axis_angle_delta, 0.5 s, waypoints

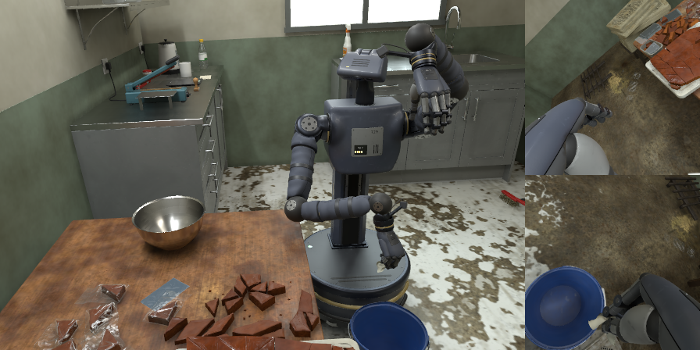R 477 -7 571, -28 -16 -95, 83 46 -32, 0, tips 14 42 126, 26 47 125, 6 49 126, -10 43 56, -22 42 51. L 606 -5 1109, 0 0 -100, -100 0 0, 96, tips 15 12 123, 21 -106 124, 4 -106 125, -13 -107 122, -28 -104 102. Camera 1585 -420 1433, -91 0 -42, 2 100 -5

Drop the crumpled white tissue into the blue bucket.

right position: -0.7 2.6 -2.6; rotation: -0.28 0.49 0.82 2.3; thumb: 0.5 3.9 -2.0; index: -0.8 -1.6 -0.8; middle: -0.3 -1.9 -1.2; ring: 0.0 0.0 0.0; little: 0.0 0.0 0.0
left position: 0.0 0.0 0.0
